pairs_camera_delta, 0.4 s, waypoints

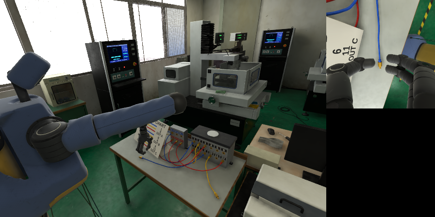R -150 360 1318, 4 93 35, -56 31 -77, 25, tips 0 -25 159, 15 23 160, -15 23 160. Base. Camera 1787, -7 -91 -40

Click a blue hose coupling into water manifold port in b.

position x=-28 y=+42 z=+34 rotation rx=+2.5 ry=-4.6 rz=-3.9 grip=-1 thumb thumb_x=+0 thumb_y=-1 thumb_z=-1 index index_x=+0 index_y=+0 index_z=+0 middle middle_x=+0 middle_y=+0 middle_z=+0 | base forward=+0 left=+0 turn_left=+0.0
